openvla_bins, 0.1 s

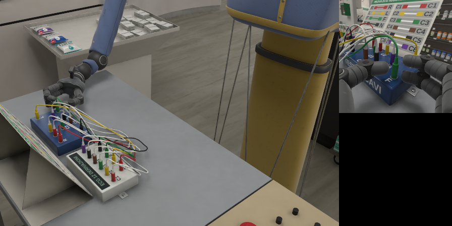R -416 -32 1445, -17 55 -82, -98 -16 9, 20, tips 0 -22 159, 15 21 160, -15 21 160. Base. Camera 836, 3 -84 -54

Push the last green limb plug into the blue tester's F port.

128 125 131 128 128 128 34 128 128 128 128 128 128 128 128 128 128 128 128
